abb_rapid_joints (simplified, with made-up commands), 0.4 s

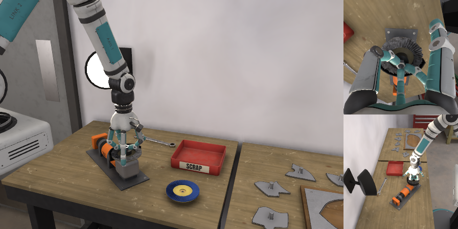R joints 11 33 124 0 23 -116, 472 -77 987, 0 0 -100, -27 96 0, 16, tips 0 -16 132, 92 -30 144, 10 13 132, -9 12 132, -95 -31 143. Torso joints 852. Base. Camera -222 -683 1480, 80 47 -37, 51 -86 0
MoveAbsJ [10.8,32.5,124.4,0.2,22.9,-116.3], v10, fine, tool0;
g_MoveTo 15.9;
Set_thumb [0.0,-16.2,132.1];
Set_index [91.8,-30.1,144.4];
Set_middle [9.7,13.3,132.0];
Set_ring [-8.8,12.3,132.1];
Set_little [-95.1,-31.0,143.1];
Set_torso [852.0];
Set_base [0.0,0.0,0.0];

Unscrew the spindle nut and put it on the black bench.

MoveAbsJ [10.7,32.3,124.7,-0.5,22.6,-160.9], v10, fine, tool0;
g_MoveTo 0.9;
Set_thumb [0.0,-11.1,128.8];
Set_index [91.6,-30.2,144.5];
Set_middle [7.8,8.7,129.0];
Set_ring [-5.9,10.2,130.1];
Set_little [-99.7,-32.6,139.5];
Set_base [-0.1,-0.1,0.0];
